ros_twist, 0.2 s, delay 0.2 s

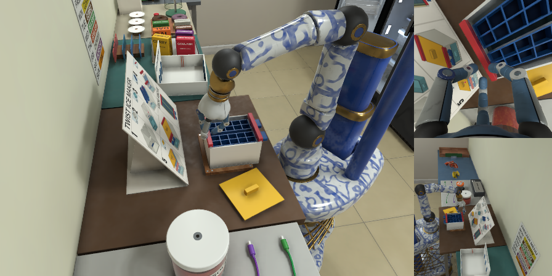R 339 -170 136, 7 -22 -97, -2 97 -22, 23, tips 0 -19 147, 17 10 147, -17 10 147. Base. Camera 748 353 731, -45 -58 -69, -79 62 -1

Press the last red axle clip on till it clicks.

twist: {linear: {x: -0.023, y: -0.038, z: -0.008}, angular: {x: 0.23, y: 0.08, z: 0.00}}
gripper: {position: 0.007}
thumb: {thumb_x: 0.000, thumb_y: 0.017, thumb_z: 0.001}
index: {index_x: -0.019, index_y: -0.012, index_z: 0.000}
middle: {middle_x: 0.020, middle_y: -0.012, middle_z: 0.000}
cmd_vel: {linear: {x: 0.000, y: 0.000}, angular: {z: 0.00}}
